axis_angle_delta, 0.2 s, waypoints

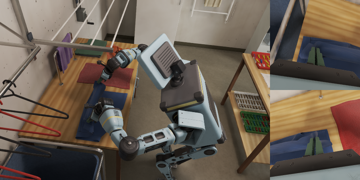R 662 -149 957, 55 0 -84, -1 -100 -1, 6. L 652 173 904, 55 1 -83, 1 -100 -1, 4. Base. Camera 321 992 1994, 5 -73 -69, -99 -12 6

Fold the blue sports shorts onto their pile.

right position: 0.0 0.0 0.0; gripper: 0.8
left position: 0.0 0.0 0.0; gripper: 0.1
